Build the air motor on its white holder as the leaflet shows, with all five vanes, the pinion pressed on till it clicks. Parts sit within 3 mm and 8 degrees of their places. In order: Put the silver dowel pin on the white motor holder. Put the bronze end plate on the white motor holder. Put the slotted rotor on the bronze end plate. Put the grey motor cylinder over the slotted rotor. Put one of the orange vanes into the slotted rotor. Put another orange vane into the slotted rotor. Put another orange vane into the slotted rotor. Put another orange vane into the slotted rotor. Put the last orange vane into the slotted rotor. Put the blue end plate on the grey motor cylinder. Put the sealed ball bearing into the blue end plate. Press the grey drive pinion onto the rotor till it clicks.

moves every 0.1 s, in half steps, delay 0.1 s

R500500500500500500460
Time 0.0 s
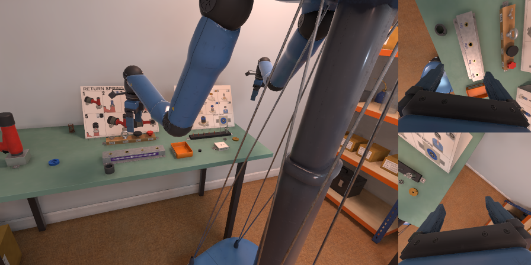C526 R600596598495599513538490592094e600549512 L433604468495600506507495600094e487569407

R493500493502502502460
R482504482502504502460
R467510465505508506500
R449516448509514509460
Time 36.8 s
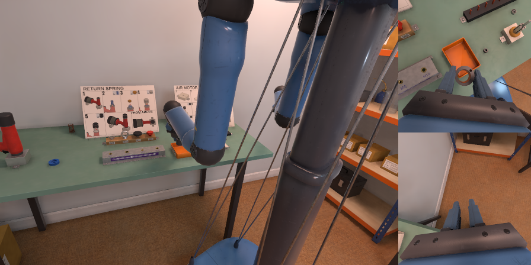C526 R640619556536587534569500427022e599576458 L489626484515586549595501469041e511577381

L613496556502516498500
L613496556502516498500
L609496556502514498500
L603498553502512498500
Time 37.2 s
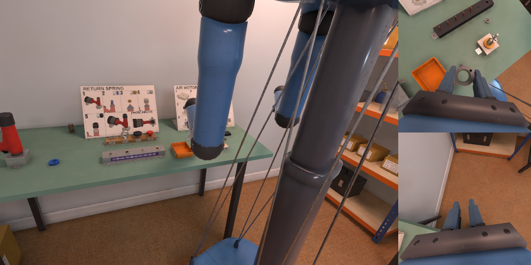C526 R640619556536587534569500427022e599576458 L514625496521586547591500458041e511577387

L592500546502508498500
L576500537502506500500
L553498527502506500500
L532498517
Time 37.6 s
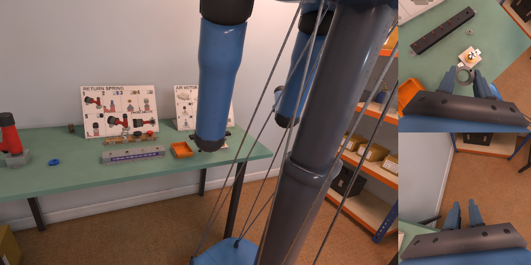C526 R640619556536587534569500427022e599576458 L533625505524585546588501453041e513575397

L517500509
L509498505
hold
hold
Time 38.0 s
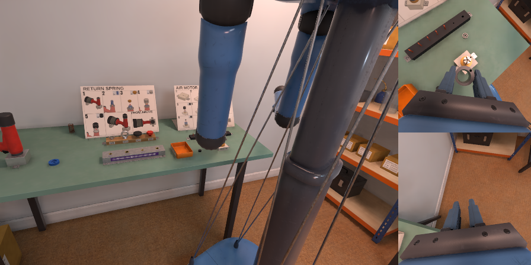C526 R640619556536587534569500427022e599576458 L536625507525585547588500452041e514575400

L500500500
hold
hold
hold
L509498511
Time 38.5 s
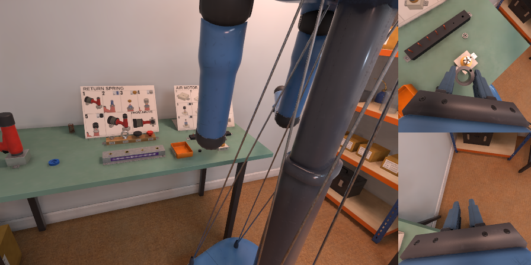C526 R640619556536587534569500427022e599576458 L536625507525585547588500452041e514575400

L516500523
L523500532
L527502536
L523506532
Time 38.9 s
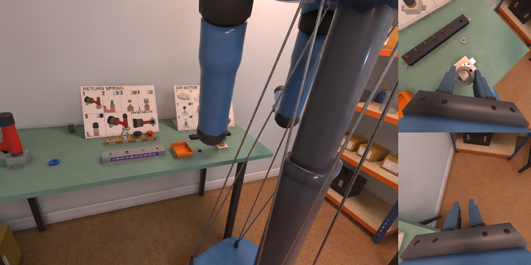C526 R640619556536587534569500427022e599576458 L540626512525585546588500452041e515573405

L516510523502500498500
L509514511
L502514502
L500510498
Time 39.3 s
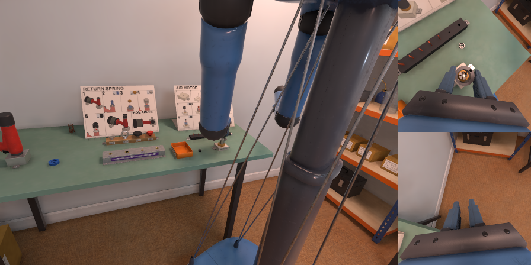C526 R640619556536587534569500427022e599576458 L543629517526584547588500452041e516572410

L500508498
L500506500
L500504500
L500504500
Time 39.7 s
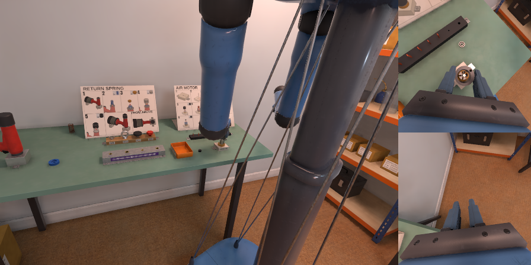C526 R640619556536587534569500427022e599576458 L543631517526584547588500452041e516571410

L500504498
R500498500 L500502498
hold
hold
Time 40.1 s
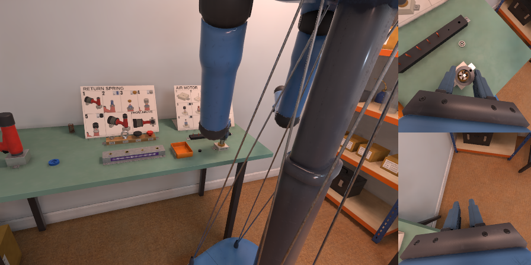C526 R640619556536587534569500427022e599576459 L543632516526584547588500452041e516571410

hold
L500502500
L502504500
L502504500
L500504500
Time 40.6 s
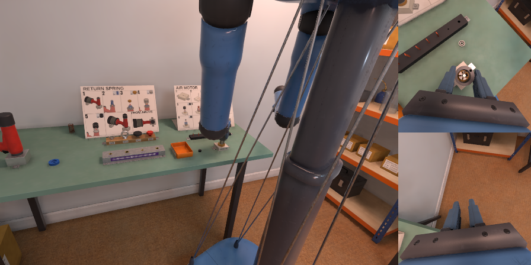C526 R640619556536587534569500427022e599576459 L543633517526584547588500452041e516571411

L500504500
L500504500
hold
hold
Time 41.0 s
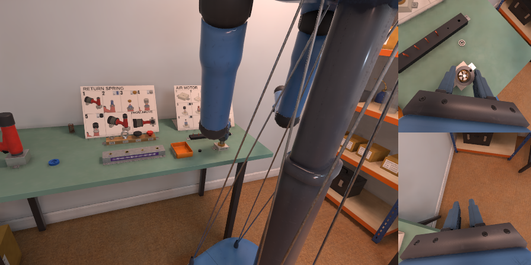C526 R640619556536587534569500427022e599576459 L543634517526584547588500452041e517571411

hold
L500506498
L500514498
L500520500
L498520500
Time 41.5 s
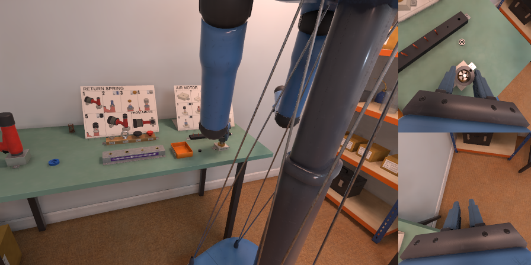C526 R640619556536587534569500427022e599576459 L543636516526584547588500452041e517571411

L498516500
L500512500500500500517
L500508500
hold
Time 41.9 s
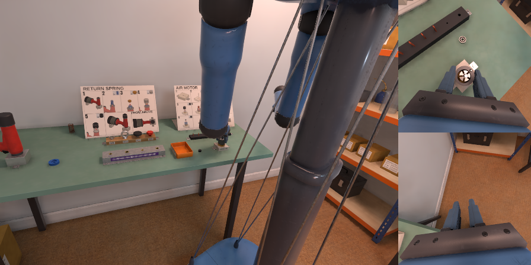C526 R640619556536587534569500427022e599576459 L543640517526584547588500452041e517571412

hold
hold
hold
hold
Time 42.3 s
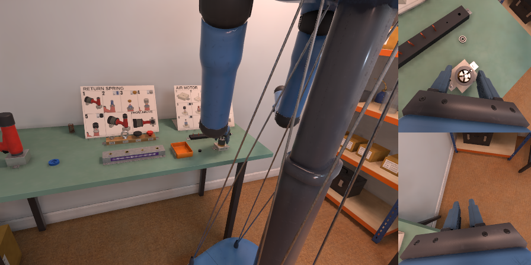C526 R640619556536587534569500427022e599576459 L543640517526584547588500452058e517571413

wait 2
L495484494
L487468489
L468462475500496500500
L450462460498492500500
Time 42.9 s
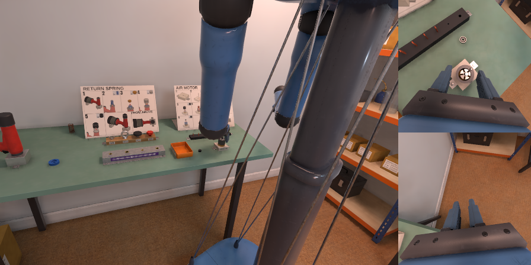C526 R640619556536587534569500427022e599576459 L542637516526584547588500452058e516572410

L435468450498490500500
L427476444500490502500
L422480441500488502500
L422482441498486500500
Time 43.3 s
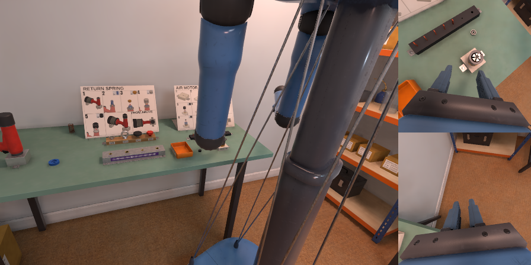C526 R640619556536587534569500427022e599576459 L528629505522585548591500458058e512575397

L422484441498486500500
L422484441498484500500
L422486441498482500500
L422488441498482502500
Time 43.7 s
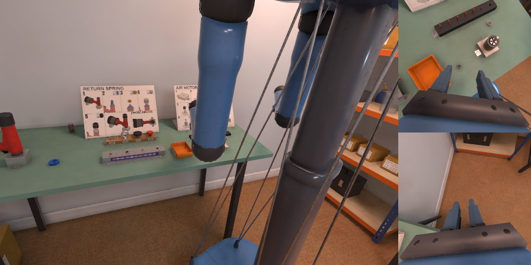C526 R640619556536587534569500427022e599576459 L511625492517585550595500469058e511577384

L422488441498482502500
L422488441500480500500
L423490443500478500500
L423492443498478502500
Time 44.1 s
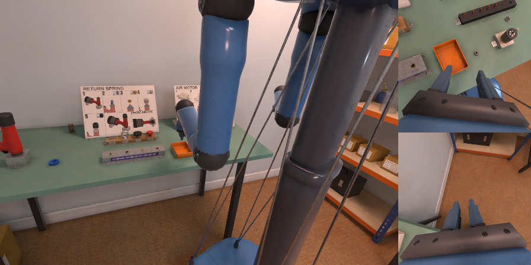C526 R640619556536587534569500427022e599576459 L494622479510585551598500482058e514577374

L423492443498476502500
L423492443498474500500
L423494443498474500500
L425496443498474500500
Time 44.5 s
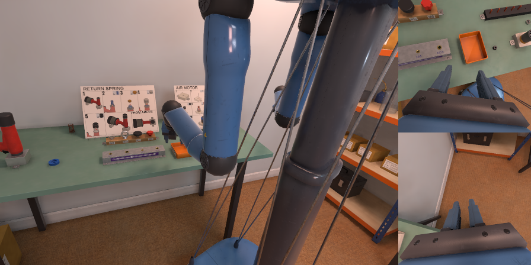C526 R640619556536587534569500427022e599576459 L477620467500586551600500500058e518576369

L425496443498474500500
L423496443498474500500
L423498443498474502500
L425498445498474502500
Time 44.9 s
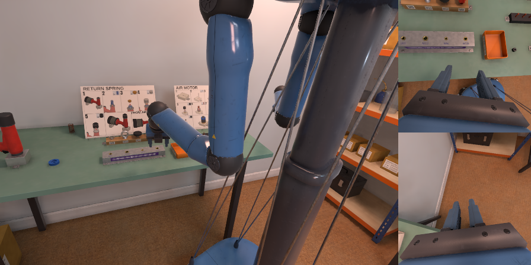C526 R640619556536587534569500427022e599576459 L460619454491586550598499519058e522576369

L435500452498476500500
L446500461500480500500
L461500471500486500500
L478502482498492500500
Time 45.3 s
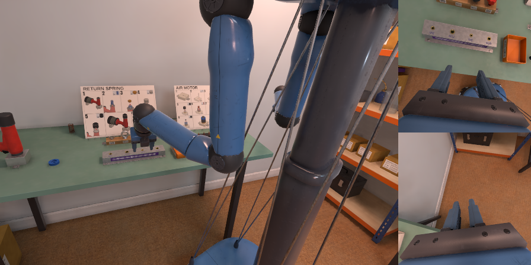C526 R640619556536587534569500427022e599576459 L446619444482586547593499536058e523576372

L489502491
hold
L498498500
hold
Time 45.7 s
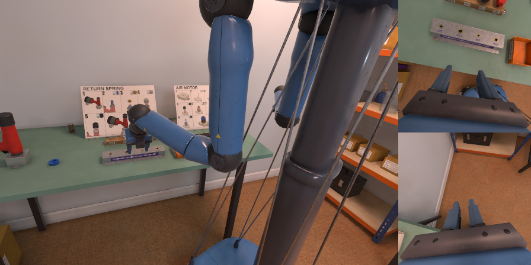C526 R640619556536587534569500427022e599576459 L443619441481587546592500539058e522576373

hold
hold
B502503496
B508510483
B516520467
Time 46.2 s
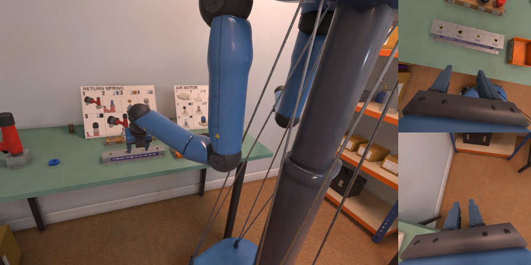C526 R641619555536587534568500427022e599576458 L442619443481587546592500538058e522576373

B523529452
B529535442
B532537437
L496502500500500500500 B532537438
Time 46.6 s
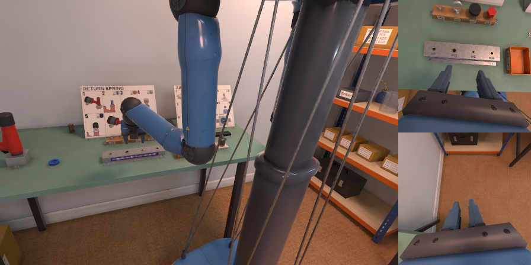C526 R647619542541587528556500417022e592576454 L433619462488587549597500523058e504576380

B528533443
B522526454
B514517469
B506508486
